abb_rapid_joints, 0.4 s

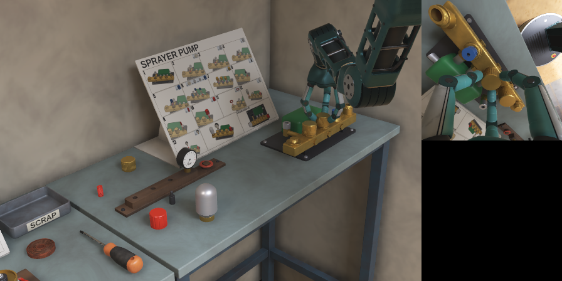R joints 31 18 85 -20 -69 -148, 458 -272 87, 0 0 -100, -48 88 0, 37, tips 0 -28 152, 22 13 152, -23 13 152. Torso joints 811. Base. Camera -405 896 707, 68 -59 -44, -67 -74 -3
MoveAbsJ [31.4,18.5,84.6,-20.2,-68.5,-148.5], vmax, fine, tool0;
g_MoveTo 37.1;
Set_thumb [0.0,-28.1,152.3];
Set_index [22.3,12.9,152.5];
Set_middle [-23.1,13.4,152.4];
Set_torso [811.3];
Set_base [0.0,0.0,0.0];

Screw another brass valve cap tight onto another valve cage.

MoveAbsJ [32.2,17.8,85.6,-16.7,-66.8,-153.9], vmax, fine, tool0;
g_MoveTo 17.5;
Set_thumb [0.0,-16.4,147.6];
Set_index [7.1,4.2,144.9];
Set_middle [-8.8,5.0,145.4];
